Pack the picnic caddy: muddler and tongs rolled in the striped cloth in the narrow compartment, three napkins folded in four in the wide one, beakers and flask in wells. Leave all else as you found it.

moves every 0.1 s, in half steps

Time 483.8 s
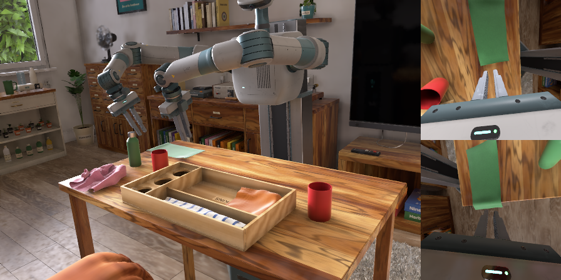C517 R420604623540591511424540449016e412516690 L473600579516595527561469573016e542520517

R488490526486534493500 L551476476490500513500e496456511
R492496522490534490500 L554482471490500510500e501464507
R495502519490534488500 L557488469492498509500
R498508517491534486500 L560492463494498508500
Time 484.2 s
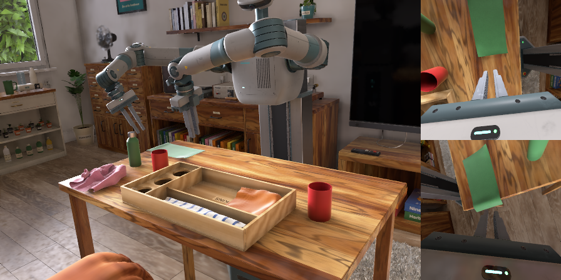C517 R418603627546589496417541462016e414519703 L482597574510597521562477575016e551513511

R498510517491534486500 L560494463495500509500
R498510517493534485500 L562494462495500509500
R498510517492532484500 L562496462495500509500
R499510514493532482500 L562496462494500508500e503478503
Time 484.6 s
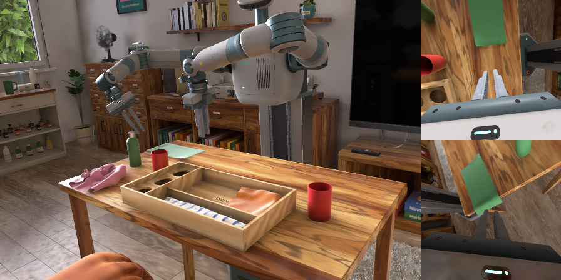C517 R417604630551584483415547475016e417524714 L491595569504598518563483576016e563511505

R499510514492530481500 L562496462494500508500e504472505
R499510514493530479500 L562496462494500508500
R498510517493528479500 L562496462495500509500
R500510516495528478500 L562496462494500508500
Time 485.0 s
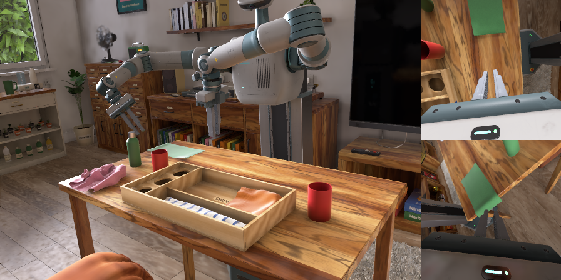C517 R416606633557577470418556488016e420528721 L501594563499599515564489576016e575508500

R500512516495526478500 L562496462495500507500
R500512516495526478500 L559496462495500507500
R498512517495524475500 L559496462495500509500e508474504
R498512517495524475500 L561496460495500509500
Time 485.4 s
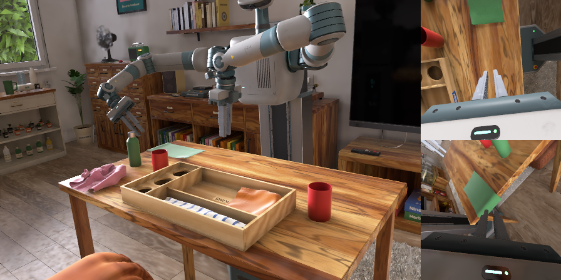C517 R415608636561568459425566497016e423531727 L510593557494599512564495576016e588507497

R501512517497522474500 L562496462495500509500
R504512515497520471500 L560496463495500507500
R505514512499520470500 L556498464497500505500
R506518508499518467500 L552498465498500504500
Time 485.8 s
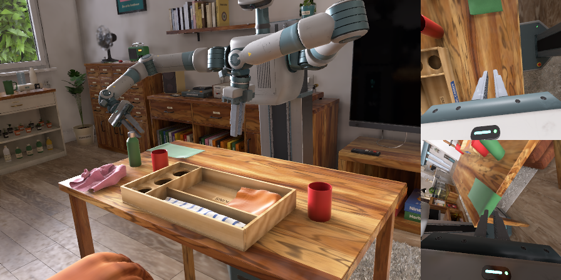C517 R415610638566557450437577504016e424533729 L520592551489599509564500577016e602507495

R508520504499518467500 L547500466
R511522501500516466500 L544502469500500503500
R513522500502514465500 L543502470501500502500
R513524500502512465500 L544502472e480480504
